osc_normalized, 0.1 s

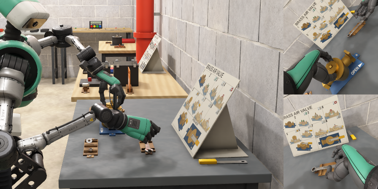R 496 -287 59, 40 69 -60, 86 -50 0, 17, tips 17 25 107, 17 69 108, 6 44 74, -10 40 66, -21 39 60. L 432 16 102, 0 -1 -100, -91 42 0, 41, tips 14 -21 125, 24 -77 126, 7 -76 126, -10 -43 56, -22 -42 51. Base. Camera 66 -1832 534, 25 95 -20, 97 -26 0

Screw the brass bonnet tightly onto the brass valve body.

[0.000, 0.000, 0.000, 0.000, 0.000, 0.000, 0.65, 0.000, 0.000, 0.000, 0.000, 0.000, 0.000, 0.000, 0.000, 0.000, 0.000, 0.000, 0.000, 0.000, 0.000, 0.000, 0.003, -0.002, 0.000, 0.000, 0.000, 0.000, 0.08, 0.000, 0.000, 0.000, 0.000, 0.000, 0.000, 0.002, -0.012, 0.000, 0.000, 0.000, 0.000, 0.000, 0.000, 0.000, 0.000, 0.000, 0.000]
